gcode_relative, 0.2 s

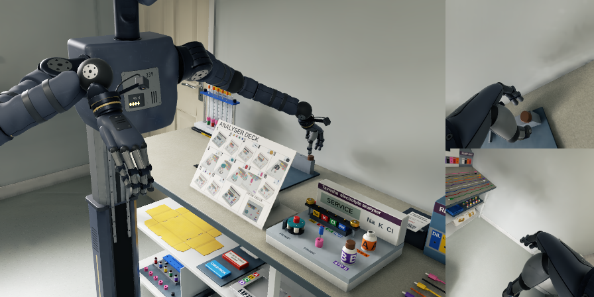R 486 -256 459, 0 0 -100, 100 0 0, 96, tips 15 -12 123, 21 106 124, 4 106 125, -13 107 122, -28 104 102. L 140 834 127, 0 0 -100, 16 -99 0, 52, tips 15 -13 125, 24 -80 126, 6 -80 125, -10 -40 66, -22 -39 59. Base. Camera 1260 -699 894, -69 62 -39, 66 75 3

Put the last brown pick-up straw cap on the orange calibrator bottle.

T2 G91 G1 X-9.7 Y3.8 Z-10.5 A-0.3 B0.0 C0.4 S52.9
